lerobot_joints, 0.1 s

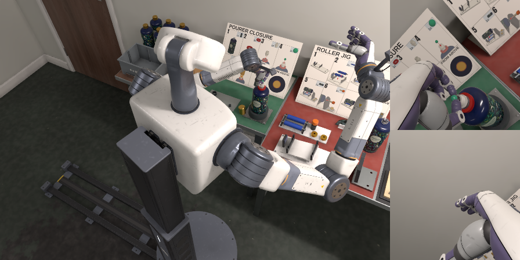R joints 45 27 -3 103 -101 57 -106, 614 -157 1393, 8 99 13, 100 -7 -5, 96, tips 15 -12 123, 21 106 124, 4 106 125, -13 107 122, -28 104 102. L joints 41 20 -39 99 16 -92 44, 615 126 1016, 0 0 -100, -100 -10 0, 1, tips 18 -34 106, 19 -57 107, 7 -44 66, -10 -42 59, -22 -40 54. Torso joints 810. Base. Camera -311 -470 2012, 40 49 -78, 72 -69 -6
{"right_j1.pos": 44.7, "right_j2.pos": 27.3, "right_j3.pos": -3.2, "right_j4.pos": 103.1, "right_j5.pos": -100.8, "right_j6.pos": 57.0, "right_j7.pos": -105.8, "right_grip.pos": 100, "right_thumb_x.pos": 14.9, "right_thumb_y.pos": -12.0, "right_thumb_z.pos": 123.1, "right_index_x.pos": 21.1, "right_index_y.pos": 105.6, "right_index_z.pos": 124.2, "right_middle_x.pos": 3.9, "right_middle_y.pos": 106.3, "right_middle_z.pos": 125.3, "right_ring_x.pos": -12.5, "right_ring_y.pos": 106.7, "right_ring_z.pos": 121.6, "right_little_x.pos": -28.1, "right_little_y.pos": 104.4, "right_little_z.pos": 102.2, "left_j1.pos": 41.2, "left_j2.pos": 20.0, "left_j3.pos": -38.7, "left_j4.pos": 98.9, "left_j5.pos": 15.7, "left_j6.pos": -91.6, "left_j7.pos": 43.9, "left_grip.pos": 1, "left_thumb_x.pos": 17.9, "left_thumb_y.pos": -34.2, "left_thumb_z.pos": 106.3, "left_index_x.pos": 18.5, "left_index_y.pos": -57.0, "left_index_z.pos": 107.2, "left_middle_x.pos": 6.5, "left_middle_y.pos": -43.8, "left_middle_z.pos": 66.1, "left_ring_x.pos": -10.4, "left_ring_y.pos": -41.8, "left_ring_z.pos": 59.2, "left_little_x.pos": -21.6, "left_little_y.pos": -40.3, "left_little_z.pos": 53.6, "t1.pos": 810.0, "forward.pos": 0.0, "left.pos": 0.0, "turn_left.pos": 0.0}

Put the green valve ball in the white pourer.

{"right_j1.pos": 44.7, "right_j2.pos": 27.3, "right_j3.pos": -3.2, "right_j4.pos": 103.1, "right_j5.pos": -100.7, "right_j6.pos": 57.0, "right_j7.pos": -105.8, "right_grip.pos": 100, "right_thumb_x.pos": 14.9, "right_thumb_y.pos": -12.0, "right_thumb_z.pos": 123.1, "right_index_x.pos": 21.1, "right_index_y.pos": 105.6, "right_index_z.pos": 124.3, "right_middle_x.pos": 3.9, "right_middle_y.pos": 106.3, "right_middle_z.pos": 125.3, "right_ring_x.pos": -12.6, "right_ring_y.pos": 106.7, "right_ring_z.pos": 121.6, "right_little_x.pos": -28.1, "right_little_y.pos": 104.4, "right_little_z.pos": 102.2, "left_j1.pos": 40.8, "left_j2.pos": 20.0, "left_j3.pos": -38.9, "left_j4.pos": 98.7, "left_j5.pos": 15.5, "left_j6.pos": -91.0, "left_j7.pos": 44.0, "left_grip.pos": 0, "left_thumb_x.pos": 18.4, "left_thumb_y.pos": -37.1, "left_thumb_z.pos": 105.2, "left_index_x.pos": 18.5, "left_index_y.pos": -55.5, "left_index_z.pos": 107.2, "left_middle_x.pos": 6.5, "left_middle_y.pos": -43.8, "left_middle_z.pos": 66.5, "left_ring_x.pos": -10.6, "left_ring_y.pos": -42.1, "left_ring_z.pos": 59.2, "left_little_x.pos": -21.0, "left_little_y.pos": -39.7, "left_little_z.pos": 54.2, "t1.pos": 810.0, "forward.pos": 0.0, "left.pos": 0.0, "turn_left.pos": 0.0}
